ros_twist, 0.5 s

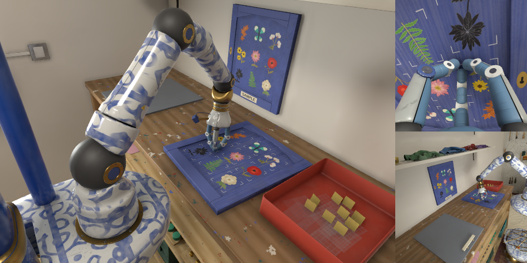R 506 127 32, -13 -10 -99, 75 64 -16, 7, tips 0 -12 147, 9 6 147, -9 7 147. Base. Camera -29 -462 593, 51 68 -53, 81 -59 3

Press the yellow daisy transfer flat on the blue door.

twist: {linear: {x: 0.064, y: 0.052, z: 0.006}, angular: {x: 0.19, y: -0.18, z: 0.42}}
gripper: {position: 0.008}
thumb: {thumb_x: 0.000, thumb_y: 0.000, thumb_z: 0.000}
index: {index_x: 0.000, index_y: -0.003, index_z: -0.002}
middle: {middle_x: 0.002, middle_y: -0.009, middle_z: -0.002}
cmd_vel: {linear: {x: 0.000, y: 0.000}, angular: {z: 0.000}}
